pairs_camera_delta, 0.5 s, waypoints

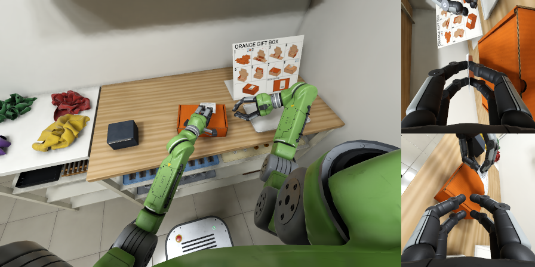R 167 -102 718, -84 18 52, -33 -92 -22, 6, tips 18 -11 146, 18 11 146, -18 11 147, -18 -11 147. L 29 -101 711, 39 -60 70, -9 73 68, 0, tips 18 4 144, 18 -5 144, -18 -3 144, -18 7 144. Base. Head -14 56. Camera 1566, 0 -56 -83

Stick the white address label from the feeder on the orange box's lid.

R: position x=-70 y=-25 z=+17 rotation rx=+9.1 ry=-0.2 rz=-17.0 grip=+1 thumb thumb_x=+0 thumb_y=+0 thumb_z=+0 index index_x=+0 index_y=+0 index_z=+0 middle middle_x=+0 middle_y=+0 middle_z=+0 ring ring_x=+0 ring_y=+0 ring_z=-1 | L: position x=-2 y=+18 z=+24 rotation rx=-10.3 ry=-5.5 rz=-0.6 thumb thumb_x=+0 thumb_y=-31 thumb_z=-22 index index_x=+0 index_y=+40 index_z=-31 middle middle_x=+0 middle_y=+38 middle_z=-27 ring ring_x=+0 ring_y=-42 ring_z=-35 | base forward=+0 left=+0 turn_left=+0.0
